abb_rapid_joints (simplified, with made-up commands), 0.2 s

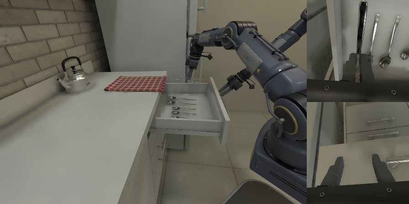R joints 37 46 28 115 -21 -2 -47, 510 -167 37, 49 47 -73, -68 74 2, 51. L joints -32 76 -24 32 -6 77 70, 657 -27 139, 15 15 -98, -70 71 0, 7. Torso joints 478. Camera 21 639 477, 75 -45 -48, -55 -83 -8
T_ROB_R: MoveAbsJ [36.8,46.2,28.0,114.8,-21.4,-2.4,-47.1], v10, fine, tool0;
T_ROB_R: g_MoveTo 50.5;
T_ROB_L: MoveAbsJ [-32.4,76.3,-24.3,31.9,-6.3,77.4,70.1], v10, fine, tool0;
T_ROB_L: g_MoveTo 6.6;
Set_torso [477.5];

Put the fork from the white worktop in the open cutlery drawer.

T_ROB_R: MoveAbsJ [39.7,51.2,29.4,113.0,-24.8,-3.7,-49.7], v150, fine, tool0;
T_ROB_L: MoveAbsJ [-31.1,80.5,-24.0,33.2,-6.2,71.6,71.1], v300, fine, tool0;
T_ROB_L: g_MoveTo 0.4;
